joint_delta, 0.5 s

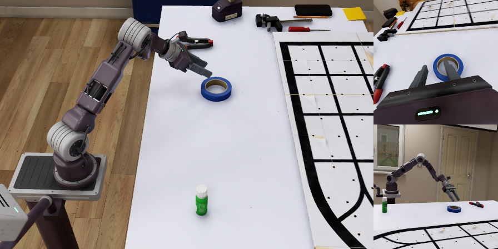R joints -49 51 27 101 -106 55 -48, 477 478 81, 75 23 -63, 30 -95 1, 50. Camera 471 -811 1073, -4 71 -70, 100 4 -1

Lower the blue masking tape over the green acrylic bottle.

R515531507461483494482500
